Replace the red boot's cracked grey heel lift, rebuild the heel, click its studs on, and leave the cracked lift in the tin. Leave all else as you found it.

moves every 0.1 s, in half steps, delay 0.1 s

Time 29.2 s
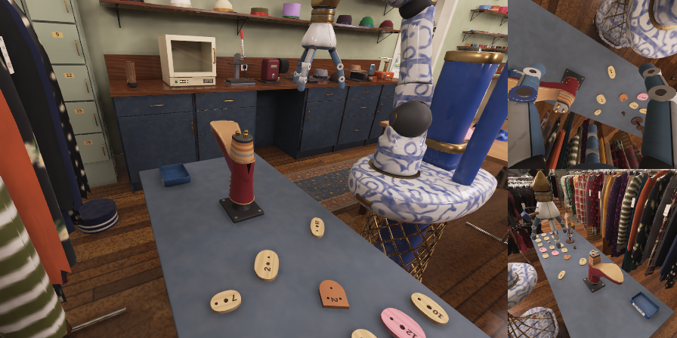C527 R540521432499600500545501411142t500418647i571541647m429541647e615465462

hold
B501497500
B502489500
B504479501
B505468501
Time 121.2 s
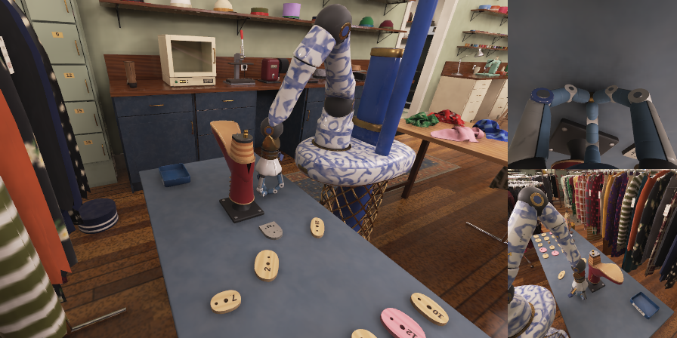C527 R514621440500600500546499411008t500487632i508505633m489506633e549484436

R500474500
R500446500i495497497m505497497
R500418500t500505497i494496496m506497496e569458521
R501396497i493496495m507496496e580452533
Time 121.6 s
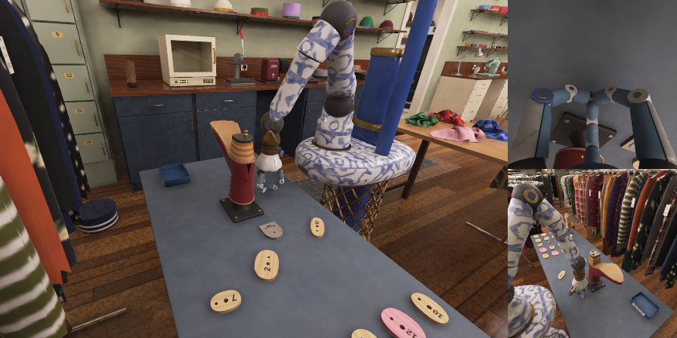C527 R514612440500600499546499411007t500487633i508505633m490506632e558478439

R497386495t500506496i492496494m507496495e578450548
R494380494i492495494m508495494e567452561
R491380491t500507495i491495493m509495493e554458568
R486382487e540466567
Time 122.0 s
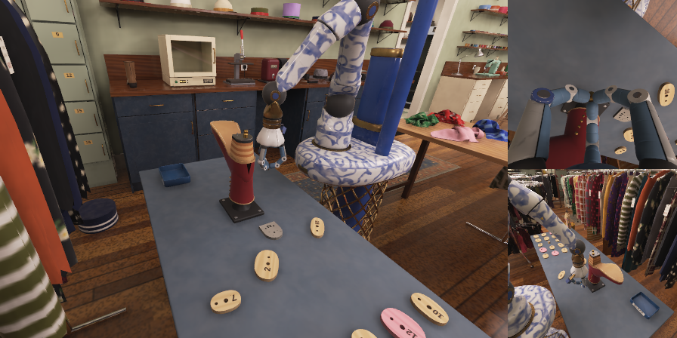C527 R513588439500600499546499411007t500487633i508505633m490506632e572467452

R480384484t500508495i490494492m510494493e524476560
R473386476e514486541
R464390468
R448408453
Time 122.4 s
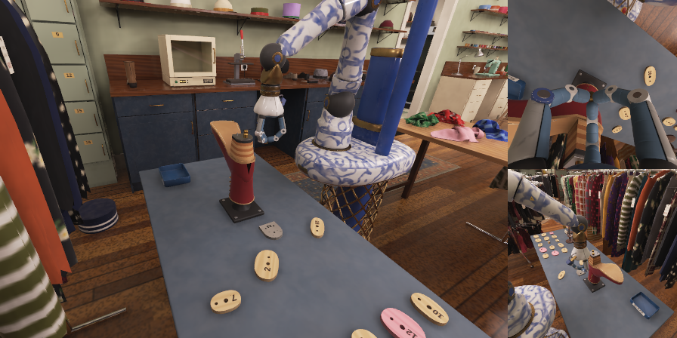C527 R508563434500600500546500411007t500487633i508505633m490506633e576464462

R436428444t500508494i489494491m510494491
R428450433
R428470433e452546415
R443500447
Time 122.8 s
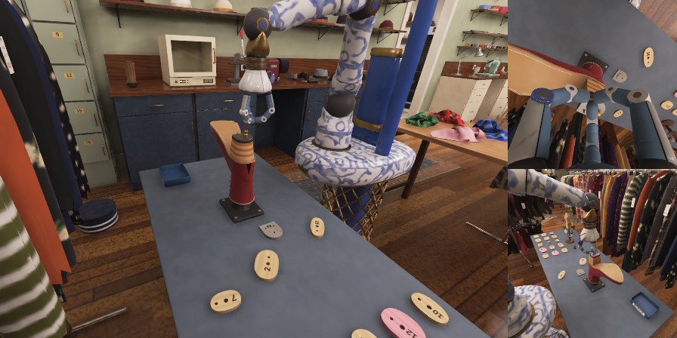C527 R494549422500600500546500411007t500487633i508505633m490506632e569471446

R463522466
R482528485
R494524494t500507495i491494493m509494493
R499520498t500506496i493495494m507495495
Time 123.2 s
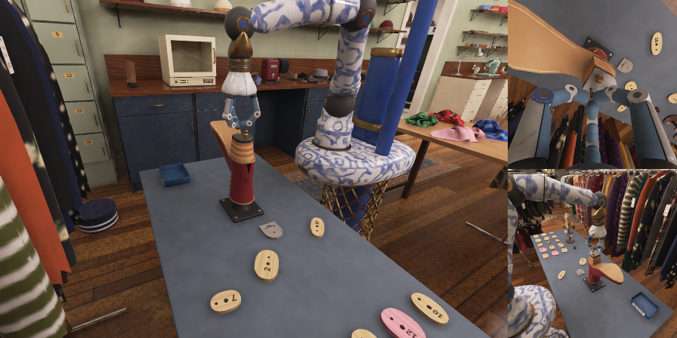C527 R487553416501600500546500411007t500487633i508505633m490506632e564475440

R498516501
hold
R500502500
hold
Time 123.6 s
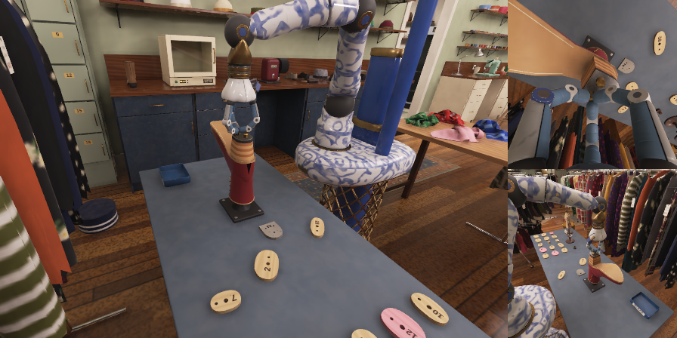C527 R487556416500600500546500411007t500487633i508505633m490506632e564476440

hold
R500510500t500509494i489493492m511493492
R500518500t500510492i487492489m513492489
R500526500t500511492i486492488m514491488
